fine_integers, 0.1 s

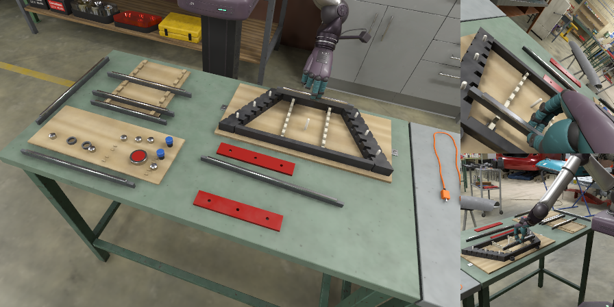R 392 485 939, 7 -1 -100, 100 2 7, 2, tips 16 38 124, 24 56 125, 8 55 125, -10 43 56, -20 39 56. Base. Camera 1174 442 1525, -61 -17 -77, -32 95 4
39162,48503,93879,21606,21991,641,206,1570,3829,12391,2368,5553,12548,761,5517,12521,-1032,4306,5591,-2019,3858,5602,0,0,0

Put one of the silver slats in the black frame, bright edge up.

39139,48478,93171,21602,21994,651,0,1899,6477,11146,2070,4153,11974,536,4109,11777,-1007,4237,5573,-1938,3855,5625,-20,-20,-3
